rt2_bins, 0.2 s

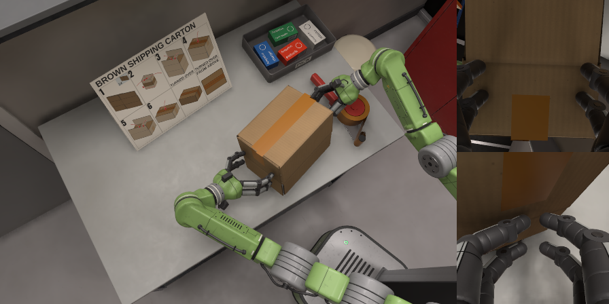R 602 -209 984, 36 61 -71, 87 -50 0, 9, tips 18 -9 144, 18 15 147, -18 15 147, -18 -15 147. L 621 85 997, -20 -91 -36, 94 -8 -33, 100, tips 18 58 147, 18 -58 147, -18 -60 146, -18 59 146. Base. Camera 489 394 2076, 20 -26 -94, -76 -65 2

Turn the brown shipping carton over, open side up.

0 142 124 131 128 129 142 214 128 126 128 128 128 128 128 128 128 128 128 128 127 122 130 108 200 159 52 128 128 128 128 128 128 128 128 128 128 128 128 128 128 128
